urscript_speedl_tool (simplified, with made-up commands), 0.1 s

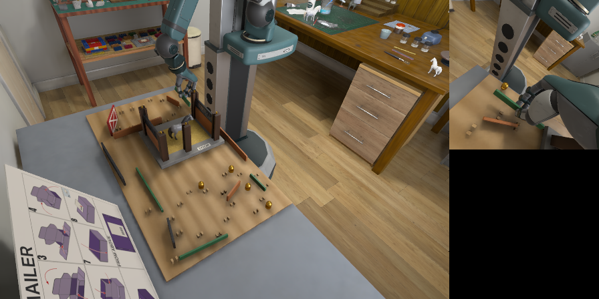R -134 601 911, -26 96 -4, 83 25 50, 1, tips 15 39 124, 24 54 125, 7 55 125. Base. Camera 653, 4 70 71, 100 -6 0

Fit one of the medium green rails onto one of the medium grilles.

speedl(in_tool([-0.023, -0.104, -0.099, 0.35, 0.50, 0.90]), a=5)
rq_move(255)
set_thumb([0.000, 0.000, 0.000])
set_index([0.000, 0.000, 0.000])
set_middle([0.000, 0.000, 0.000])
set_base([0.000, 0.000, 0.00])
